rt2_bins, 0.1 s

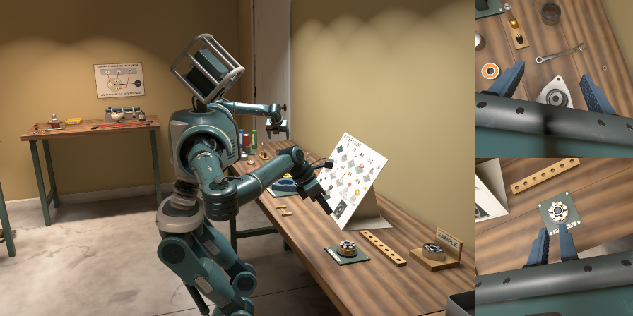R 433 -300 164, 55 4 -83, 8 -100 0, 17. L 373 626 167, 16 60 -78, 96 -27 -1, 86. Base. Camera 173 -1399 676, -1 96 -29, 100 0 -3

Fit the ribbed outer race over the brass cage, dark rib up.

0 128 128 128 128 128 128 216 128 128 128 128 128 128 55 127 139 131
